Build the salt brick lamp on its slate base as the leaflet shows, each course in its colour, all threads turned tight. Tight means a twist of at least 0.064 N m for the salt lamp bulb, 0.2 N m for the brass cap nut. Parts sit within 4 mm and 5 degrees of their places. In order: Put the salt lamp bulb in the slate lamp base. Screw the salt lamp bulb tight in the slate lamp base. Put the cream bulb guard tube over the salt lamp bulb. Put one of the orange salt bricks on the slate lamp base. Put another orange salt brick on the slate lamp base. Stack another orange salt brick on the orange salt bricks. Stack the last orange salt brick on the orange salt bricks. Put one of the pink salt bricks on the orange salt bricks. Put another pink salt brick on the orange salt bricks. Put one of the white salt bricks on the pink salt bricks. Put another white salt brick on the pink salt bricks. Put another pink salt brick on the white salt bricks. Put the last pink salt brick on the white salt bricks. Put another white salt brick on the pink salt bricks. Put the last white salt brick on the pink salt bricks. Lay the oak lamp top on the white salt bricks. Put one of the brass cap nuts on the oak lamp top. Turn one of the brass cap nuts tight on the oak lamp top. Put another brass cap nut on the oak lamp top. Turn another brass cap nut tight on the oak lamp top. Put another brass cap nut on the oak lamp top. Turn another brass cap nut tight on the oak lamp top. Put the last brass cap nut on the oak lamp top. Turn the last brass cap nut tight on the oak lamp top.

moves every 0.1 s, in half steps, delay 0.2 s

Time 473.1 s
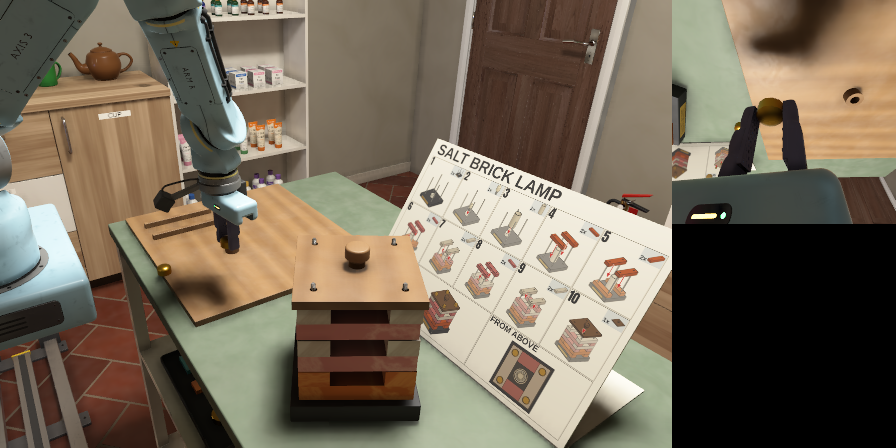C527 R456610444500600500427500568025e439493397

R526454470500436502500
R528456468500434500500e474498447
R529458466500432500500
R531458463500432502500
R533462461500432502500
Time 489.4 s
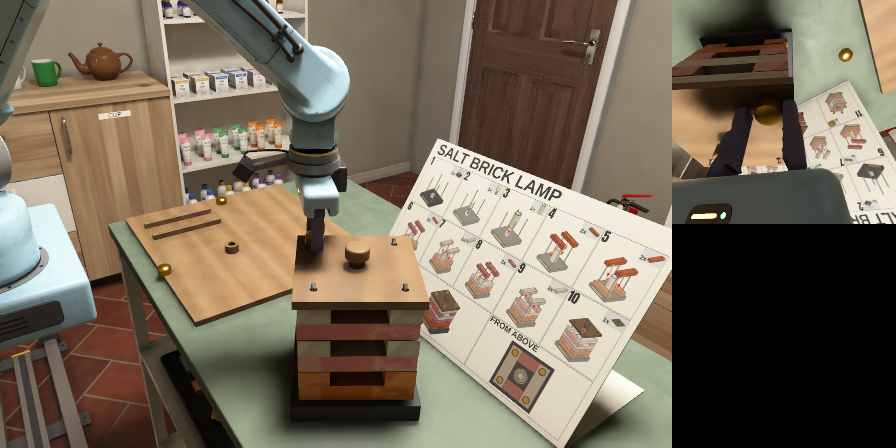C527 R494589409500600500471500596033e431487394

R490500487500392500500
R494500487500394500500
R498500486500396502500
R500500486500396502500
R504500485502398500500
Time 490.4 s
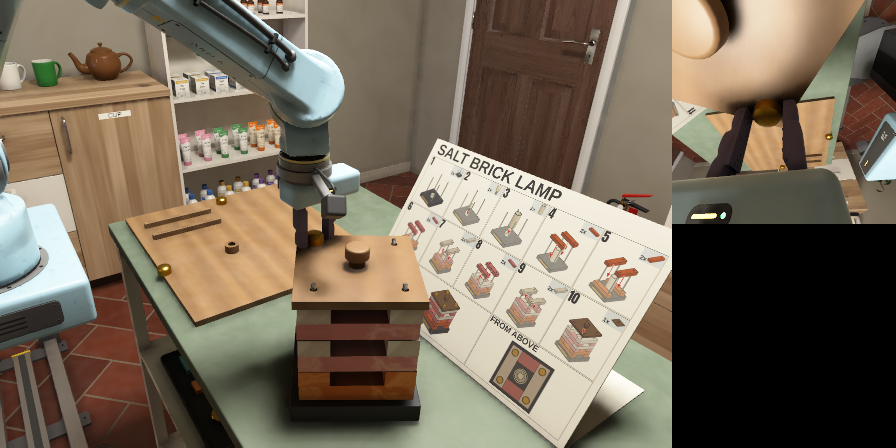C527 R493589402500600500426500432033e429495372

R510500497500440500500e509554450
R502500500500480500500
hold
hold
R499500504500514500467
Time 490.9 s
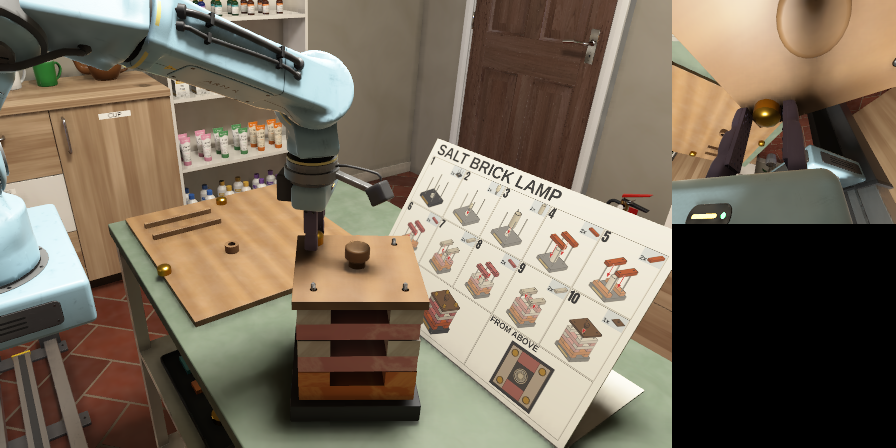C527 R495589401500600500482500402033e431509357

R497500507500532500500
R493500507500564500500e496456543
R491502505498594500500e489422580
R491502507498604500500e489422594
R493500507500606500500e491444578
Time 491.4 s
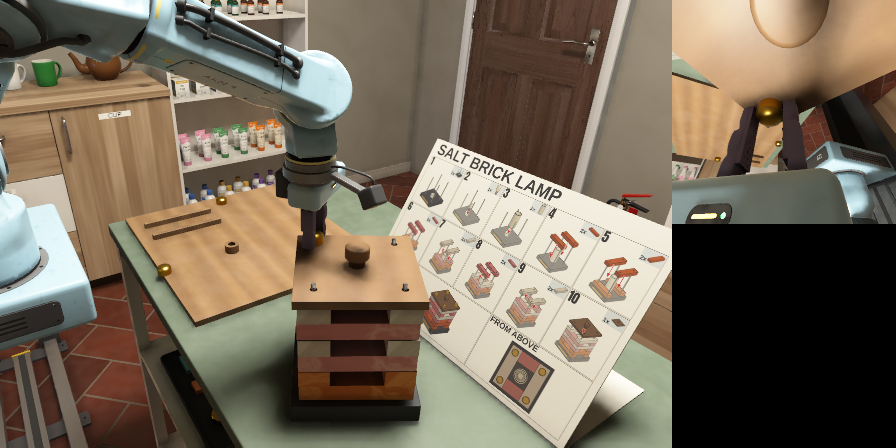C527 R494589402500600500449500414025e431500366

R495500509500604500500e495468551
R497500508498602500500e499480538
R499500508498602500500e501484536
R501500510498604500500e501484536
R503500510498608500500e503486538
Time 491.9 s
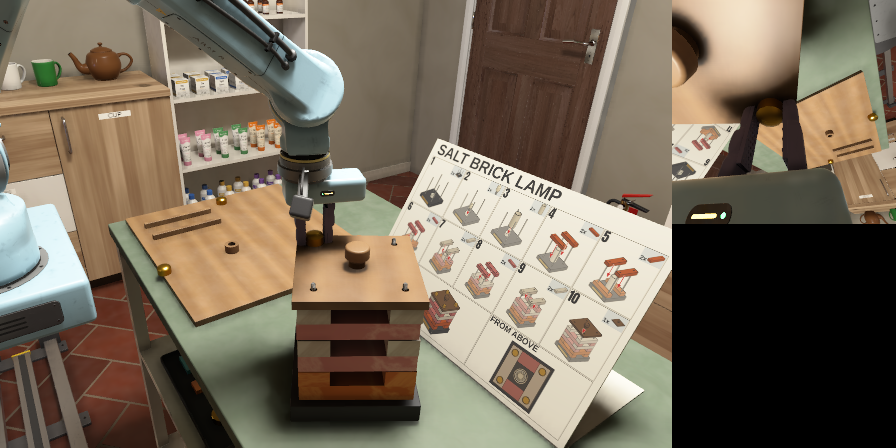C527 R492589405500600501401500486025e429492379

R505500507498610500500e505488538
R507500507498608500500
R509500505498610500500
R510498503498612500500
R512498500498612500500
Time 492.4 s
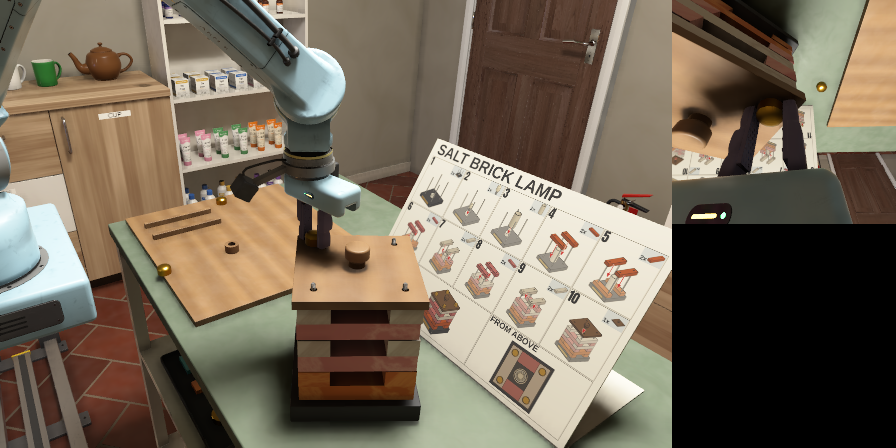C527 R494589408500600500445500583025e431488391

R512498496498612500500
R511498494498614500500e506500529
R511498492498612500500
R511498490498614500500
R508498489498612500500
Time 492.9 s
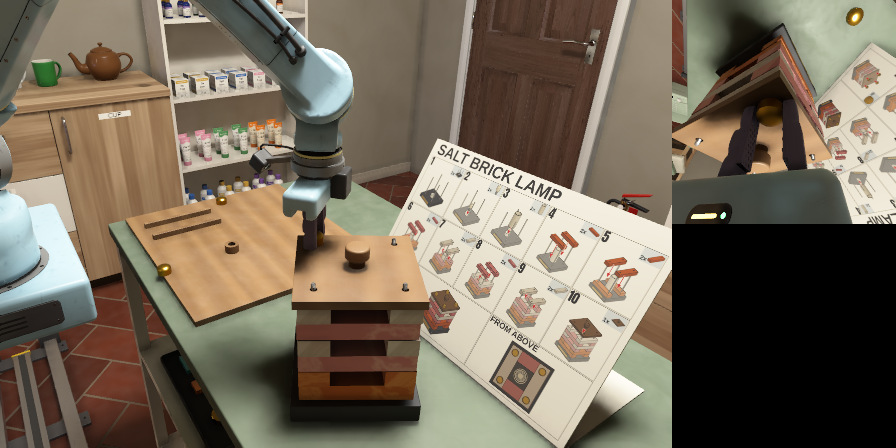C527 R497589408500600500537500593025e433487399

R506498487498612500500
R504498485498612500500
R500498486500612500500e504500526
R498498486500614500500e501500524
R496498486500612500500e502500528
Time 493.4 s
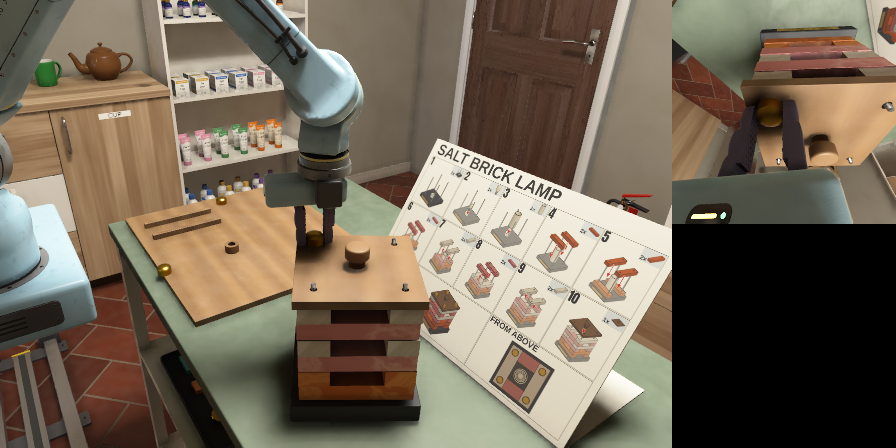C527 R499590406500600500599500511025e434487408

R494498487500612502500e501500532
R492498489500610502500e501500534
R493498491498594500500e500500528
R495498495498552500500
hold
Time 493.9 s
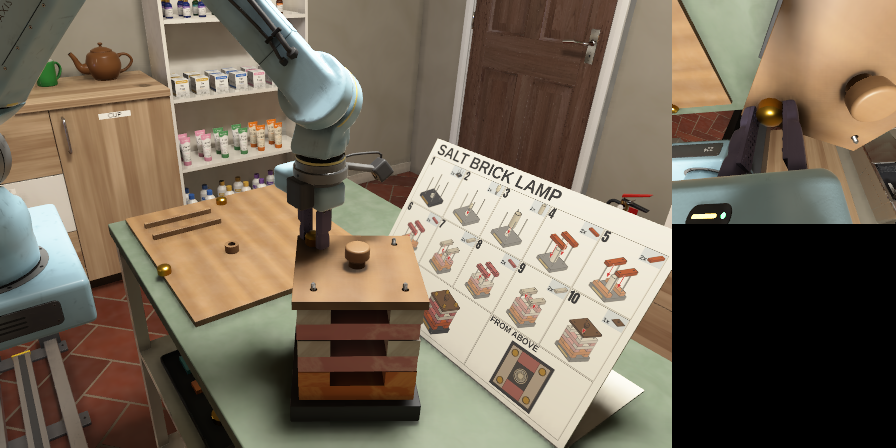C527 R497590403500600500557500418025e434487416

hold
R503498495500488500510
R507498493500470500508
R508500501500436500500
R511502508500404500500
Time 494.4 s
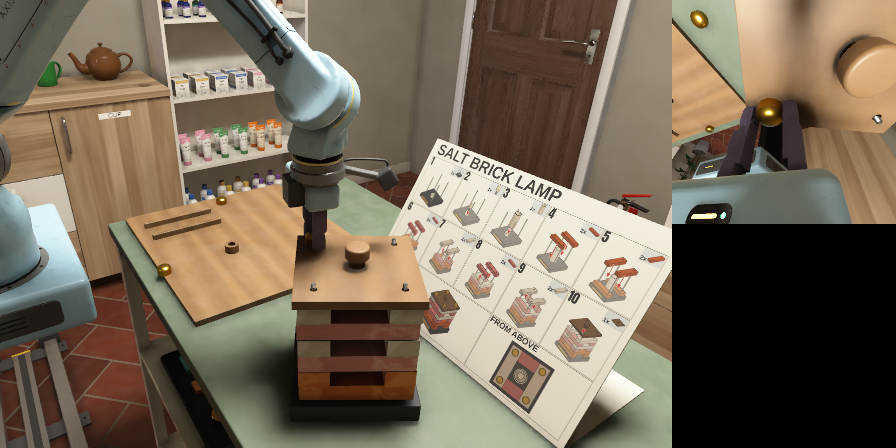C527 R497589402500600500539500408029e434487418

R510500513500388500500
R508500513500386500500
R504500516500386500500e499502466
R500500516500388500500e499502466
R498500514500388500500e498500470
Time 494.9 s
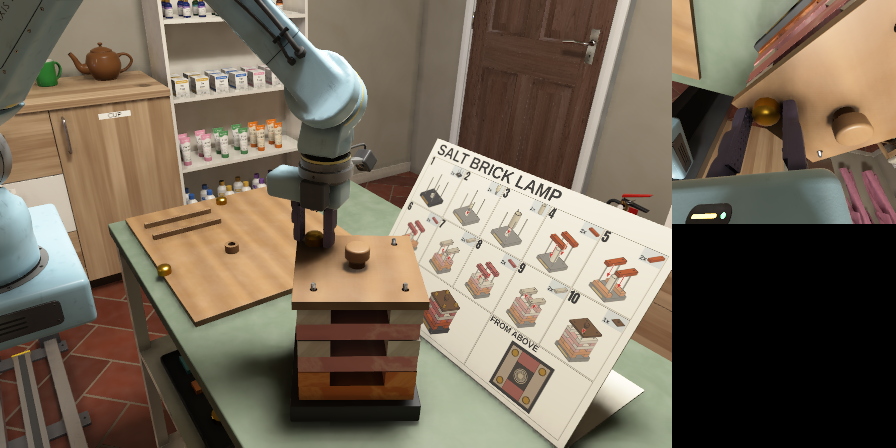C527 R499589404500600500596500471033e435488411

R494500515500388500500e496500472
R490502514500386500500e494500471
R487500510500388500500e494500471
R487500508500388500500e494500469
R487500506500388500500
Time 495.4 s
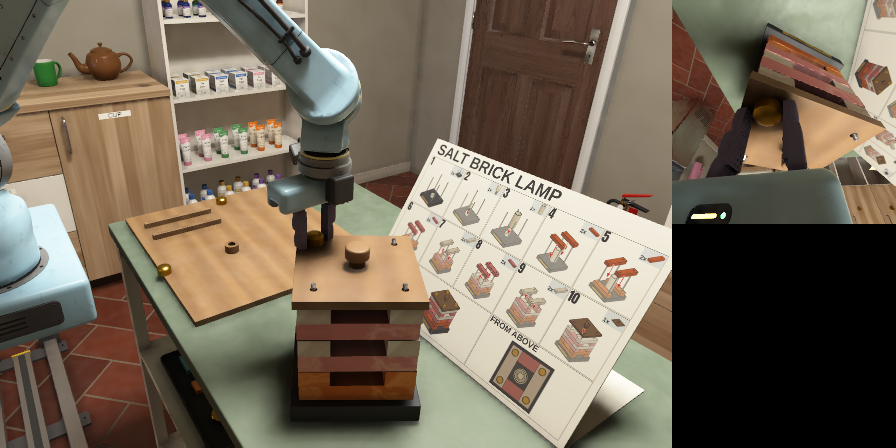C527 R498590408500600500571500570033e434488402

R484500502500388500500
R484500498500388500500
R485500494500388502500
R487500492500388502500e492508457
R488502490500390500500
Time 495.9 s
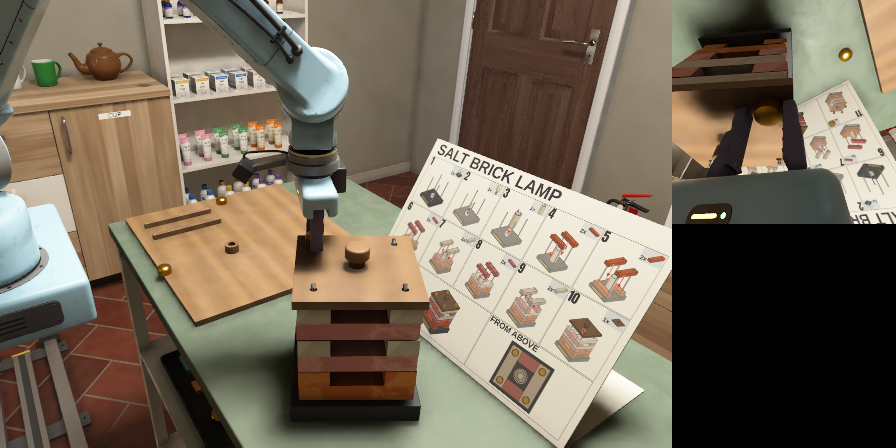C527 R494589409500600500471500596033e431487394

R490502487502390500500
R494500487502394500500
R498500486500398500500
R500500486500398500500
R502500488500396502500e500520458
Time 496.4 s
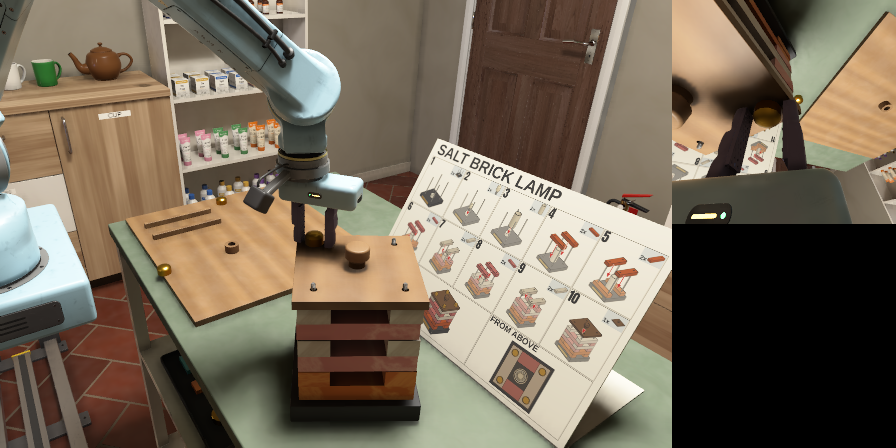C527 R492589406500600500403500523033e429490383

R506500487500398502500e503528451
R508500489502402500500e504528457
R509502491502402500500e506532457
R511502492500396502500e511556434
R513502494500404502500e516572425
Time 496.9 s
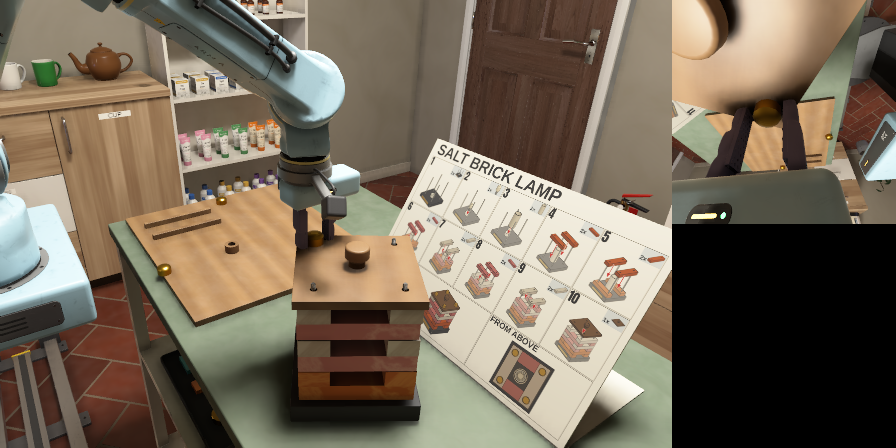C527 R493589402500600500426500432033e429496372

R509500495500444500500e509548452
R502500500500482500500
hold
hold
R501500504500514500467
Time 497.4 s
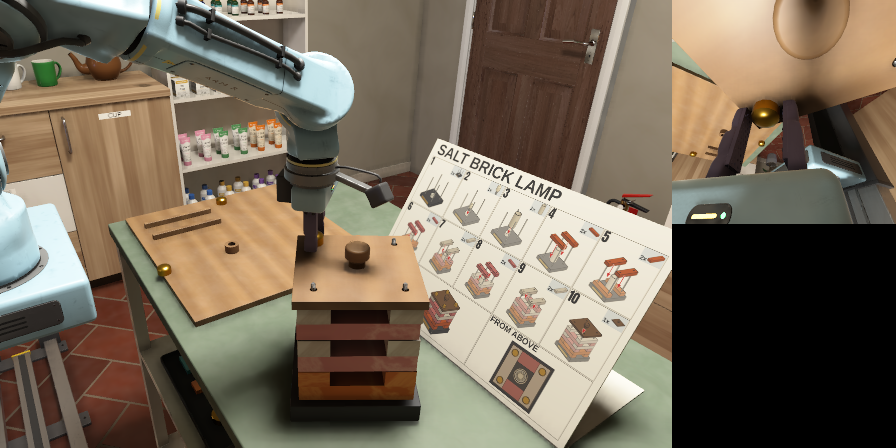C527 R495589401500600500482500402033e431507359

R497498508500532500500
R493500509500564500500e494458541
R491500505500592500500e487426581
R491500507498604500500e487424597
R491498507498606500500e491448578
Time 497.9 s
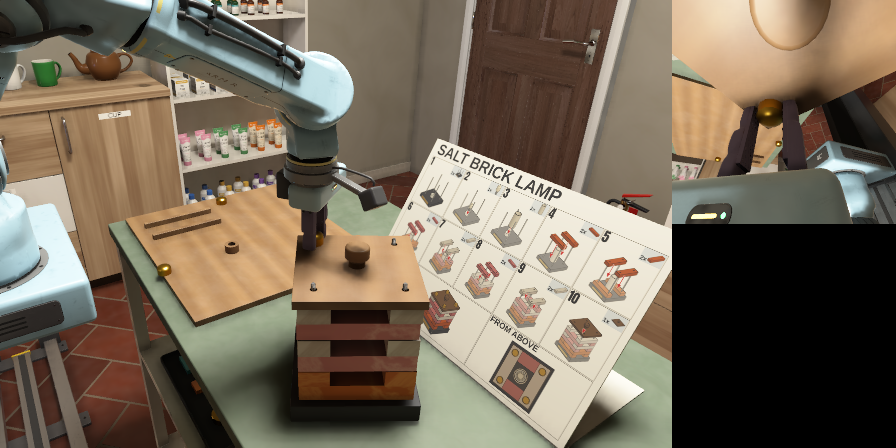C527 R494589402500600500457500410025e431503363

R495498509498602498500
R495498509498602500500
R499498510498604500500
R501498510498606500500
R503498510500606500500
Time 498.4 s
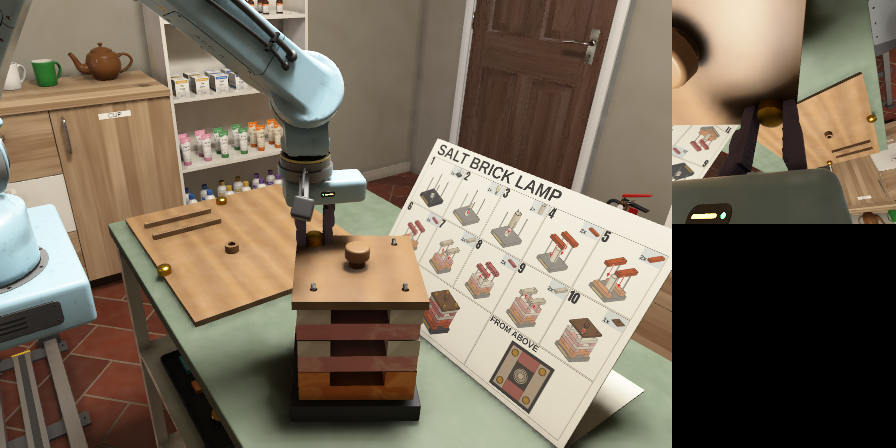C527 R492590405500600500401500486025e430491381

R505498509500608498500
R507498507498610500500e505492534
R511498505498610500500
R512498502498610500500
R512498500498612500500
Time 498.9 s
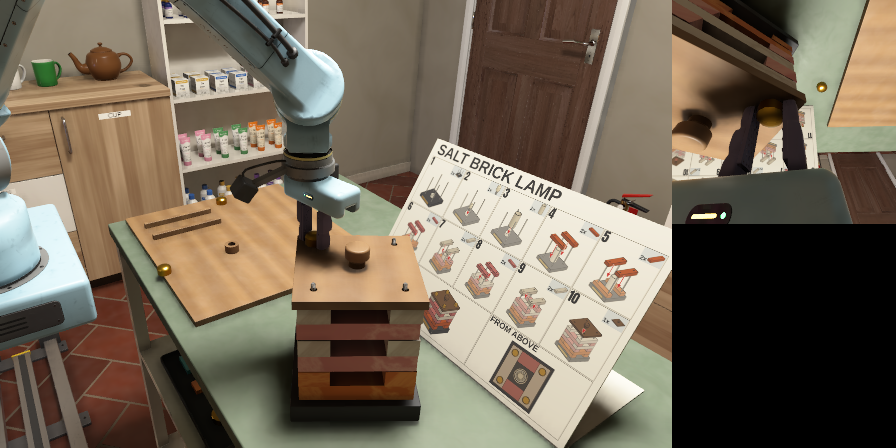C527 R493590408500600500437499577025e431488392

R514498498498612498500
R513498494498612498500
R513498492498612500500e506500529
R511498490498612500500e506502525
R508498489498614500500e506500529
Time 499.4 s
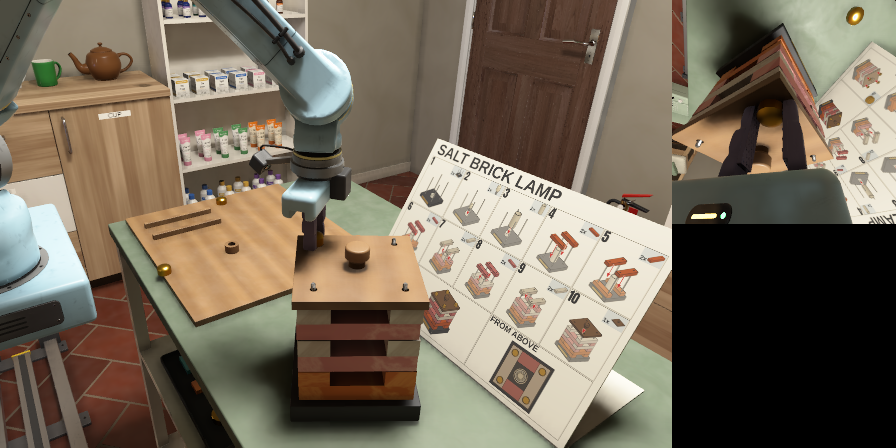C527 R497590408500600500538500593025e433487402

R506498487500612500500e504500532
R504498485500610500500e504502532
R502498484498612500500e504502532
R500498484498612502500
R496498484500614502500
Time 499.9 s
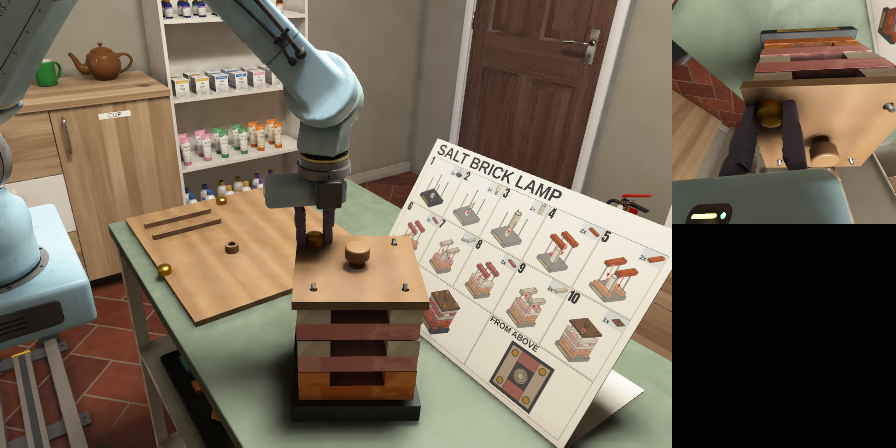C527 R499590406500600501599500511025e434487410

R494498487500612500500
R492498489498612500500
R493498491498594500500
R495498493500550500500
R499498496500514500500
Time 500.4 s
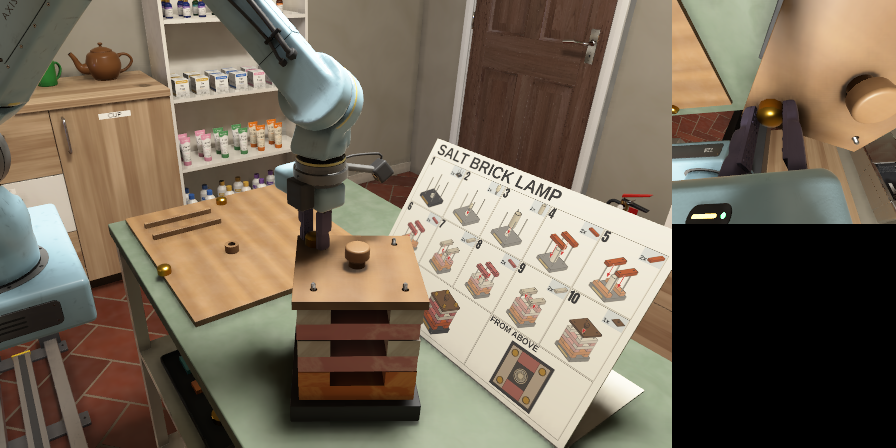C527 R497590403500600500549500413025e435488421

hold
hold
R503498493500488500510
R505498493500472500509
R510498497500436500500e500498470
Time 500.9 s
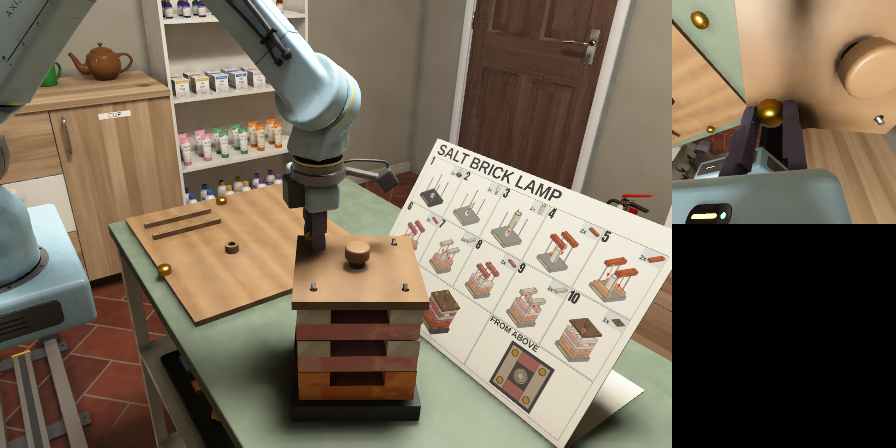C527 R497590403500600500537500407025e435488422

R511500507500402500500e501500462
R510500511500388500500e501500464
R506500515500386500500
R504500516500388500500
R502500516500386500500
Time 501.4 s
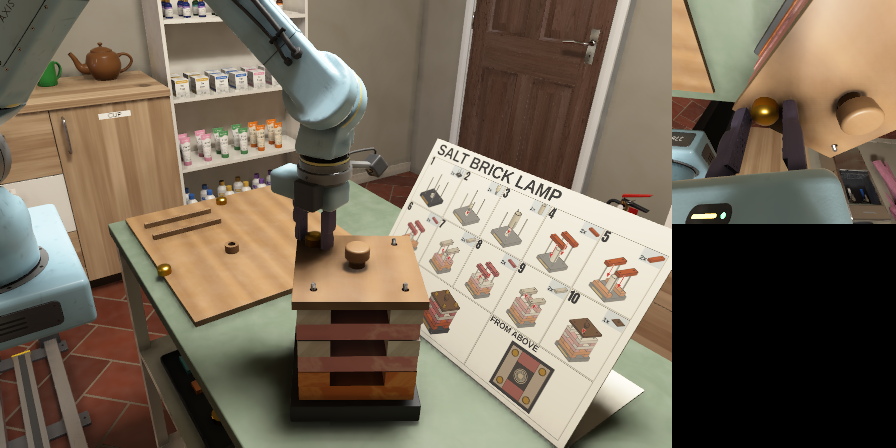C527 R499590403500600500587500450034e435488415

R498500516500386500500
R494500515500388500500
R490500512500388500500e493498465
R487500510500388500500
R487500508500388500500
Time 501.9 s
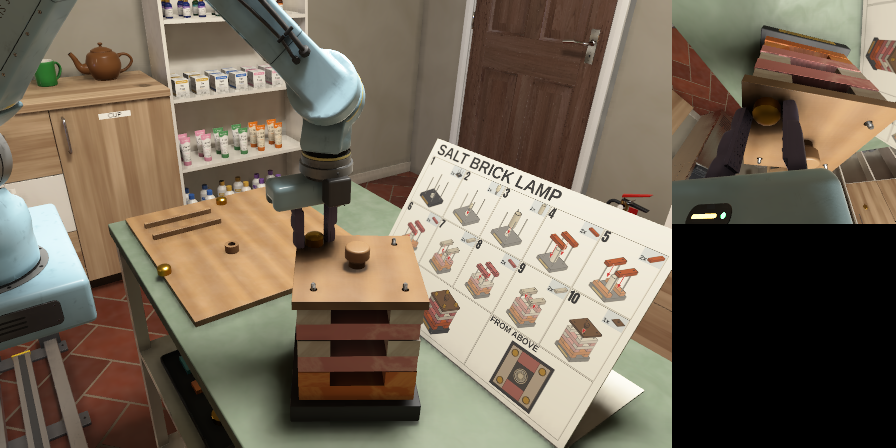C527 R499590408500600500578500563034e434487405

R485502506500388502500
R484502500500388502500
R486500498500386500500
R485500496502388500500e490502457
R487500492502388500500e492506455
